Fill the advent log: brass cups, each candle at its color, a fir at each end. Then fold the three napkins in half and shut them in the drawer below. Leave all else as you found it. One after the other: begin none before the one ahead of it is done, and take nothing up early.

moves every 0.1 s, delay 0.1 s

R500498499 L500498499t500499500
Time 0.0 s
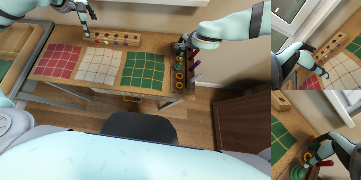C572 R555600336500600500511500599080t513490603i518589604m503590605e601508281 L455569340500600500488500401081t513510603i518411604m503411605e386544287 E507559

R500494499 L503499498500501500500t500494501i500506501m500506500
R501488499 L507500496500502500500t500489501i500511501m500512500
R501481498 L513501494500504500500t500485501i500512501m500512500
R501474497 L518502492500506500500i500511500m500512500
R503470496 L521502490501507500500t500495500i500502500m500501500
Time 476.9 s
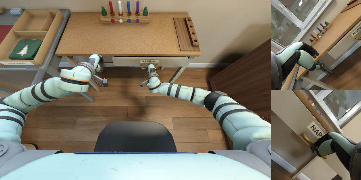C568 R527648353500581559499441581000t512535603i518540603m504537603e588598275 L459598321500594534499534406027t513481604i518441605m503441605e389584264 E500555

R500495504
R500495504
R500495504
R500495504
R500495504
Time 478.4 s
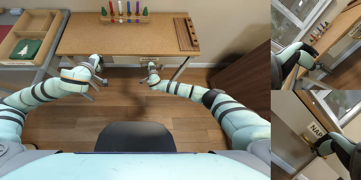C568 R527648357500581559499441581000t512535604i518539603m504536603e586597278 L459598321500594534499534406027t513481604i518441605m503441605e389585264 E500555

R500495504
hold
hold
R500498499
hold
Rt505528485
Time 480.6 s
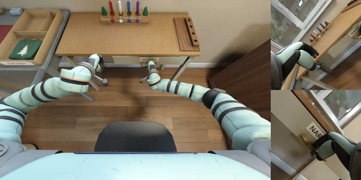C568 R527647358500581559498441581009t510525602i518550605m503545604e587596278 L459598321500594534499534406027t513481604i518441605m503441605e390585264 E500555

R500498497499500501500t502488502i500511501m500514501
R500498497t501494501m499511501
Ri500503500m500511502
R501497499m501510501
R501497500499499500500t500501500m501510501
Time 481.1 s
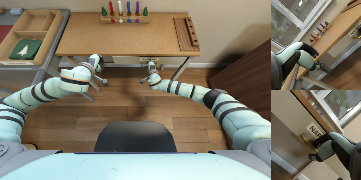C568 R527646357499581558499442581030t512516604i518562606m502556605e587596277 L459598321500594534499534406027t513481604i518441605m503441605e390585264 E500555

R500498500m502510501
R499498501500500500500t501501500
Ri500499499m502510501
Rt501502500
Rm502510502
R500497501
R499494499m501511502
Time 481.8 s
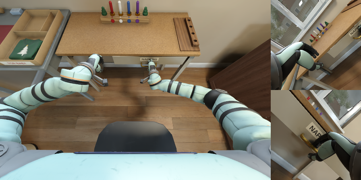C568 R527646357499582558499442582029t513518604i518561605m504558604e588596277 L459598321500594534499534406027t513481604i518441605m503441605e389585264 E500555

R499491496
R500487493m500510502
R501483490m500506501
R501484489m499500500e508496499
R500486490m499493499
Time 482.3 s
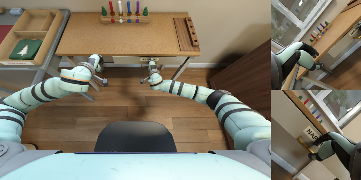C568 R527641354499582557498443582034t513518604i518561605m505569606e591596276 L459598321500594534499534406027t513481604i518441605m503441605e390585264 E500555

R500489493m499492499
R500493496
R500496498
hold
hold
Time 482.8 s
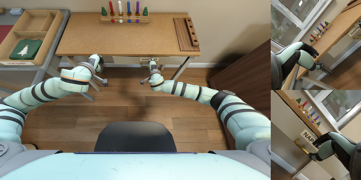C568 R527637351499582557498443582030t513518604i518561605m504561605e593595275 L459598321500594534499534406027t513481604i518441605m503441605e390585264 E500555

R502496495t500496501i500503501m500503500 Lt500503500i500497500m500497500
R503493491499500500500t500491501i500509501m500508500 Lt500508500i500491500m500491500
R504491486t500486500i500514500m500514500 Lt500514500i500486500m500486500
R505489482499500500500t500483500i500517500m500517500 Lt500517500i500483500m500483500
R506486480498500500500t500482500i500518499m500518500e512497494 Lt500518500i500482500m500482500
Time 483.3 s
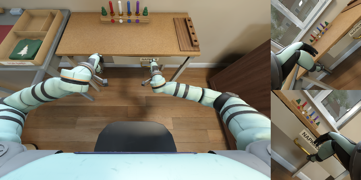C568 R528635346499583556498444583049t513509605i518571606m504571606e596595273 L459598321500594534499534406046t513490604i518431605m503431605e390585264 E500555

R507486479497500500500t500483499i500515499m500516500e513496494 Lt500518499i500485500m500482500
R508486479i500509498e513497491
R509485479498500500500e513497491 Li500494499
R511484480497500500500e514495491
R512484482497500500500e514493492
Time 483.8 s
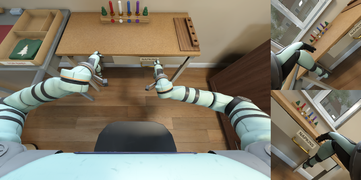C568 R533627334499585552498448585080t513490603i518588604m504589606e604593268 L459598321500594534499534406081t512510603i518412605m503411605e390584264 E500555

R513484483497500500500
R514483483497500500500
R514483483496500499500
R513484484497500499500
R511487486498501500500
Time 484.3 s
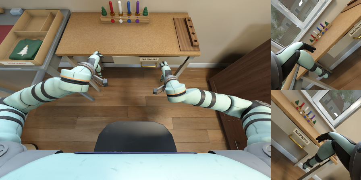C568 R540618325499588547498453588080t513489603i518589604m504589606e613589263 L459598321500594534499534406081t512510603i518411604m503410605e389585264 E500555

R510489489498501500500
R506492493498500500500
R503495496
R502497498
hold
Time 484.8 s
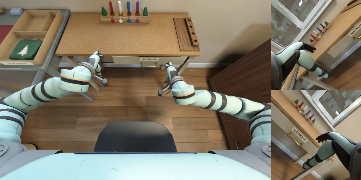C568 R544615321499590544498456590080t513489603i518589604m504589606e617586260 L459598321500594534499534406081t512510603i518411604m503410605e389585264 E500555

R500498499
hold
hold
hold
hold
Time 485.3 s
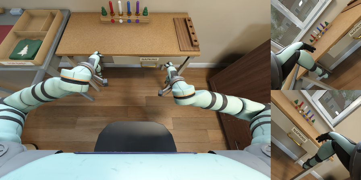C568 R544614321499590544498456590080t513489603i518589604m504589606e617586260 L459598321500594534499534406081t512510603i518411604m503410605e389585264 E500555

hold
hold
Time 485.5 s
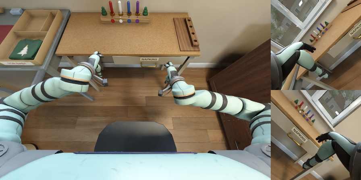C568 R544614321499590544498456590080t513489603i518589604m504589606e617586260 L459598321500594534499534406081t512510603i518411604m503410605e389585264 E500555

hold
hold
hold
hold
hold
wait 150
done
